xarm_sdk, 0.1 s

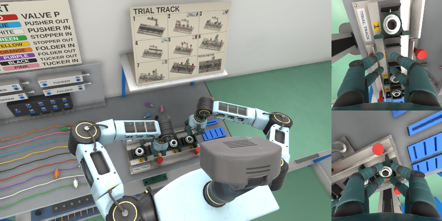R 406 -187 96, -2 -1 -100, -39 -92 1, 14, tips 19 -15 131, 19 15 131, -19 15 131, -19 -15 131. L 361 16 94, 5 0 -100, 99 -12 5, 14, tips 19 15 131, 19 -15 131, -19 -15 131, -19 15 131. Base. Camera -2 256 1107, 46 -29 -84, -30 -94 15
right.set_servo_cartesian([406.5, -187.3, 95.7, 179.3, 0.8, -22.8])
right.set_gripper_position(108)
right.move_thumb(18.7, -14.9, 131.0)
right.move_index(18.6, 15.5, 131.2)
right.move_middle(-18.6, 15.3, 131.4)
right.move_ring(-18.6, -14.8, 131.3)
left.set_servo_cartesian([360.6, 16.3, 94.3, 177.2, -0.3, 82.8])
left.set_gripper_position(104)
left.move_thumb(18.6, 15.2, 131.1)
left.move_index(18.6, -14.6, 131.1)
left.move_middle(-18.6, -14.8, 131.0)
left.move_ring(-18.6, 14.9, 131.4)
base.move(0.0, 0.0, 0.0)

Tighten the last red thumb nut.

right.set_servo_cartesian([389.1, -187.4, 96.0, 179.7, 0.4, 8.2])
right.set_gripper_position(112)
right.move_thumb(18.6, -15.2, 131.0)
right.move_index(18.6, 16.0, 131.8)
right.move_middle(-18.6, 15.4, 131.3)
left.set_servo_cartesian([338.9, 15.1, 96.3, 177.1, 1.2, 111.8])
left.set_gripper_position(108)
left.move_thumb(18.6, 15.5, 131.1)
left.move_index(18.6, -14.9, 130.7)
left.move_middle(-18.6, -15.2, 131.2)
left.move_ring(-18.6, 14.9, 131.5)
base.move(0.0, 0.1, 0.0)
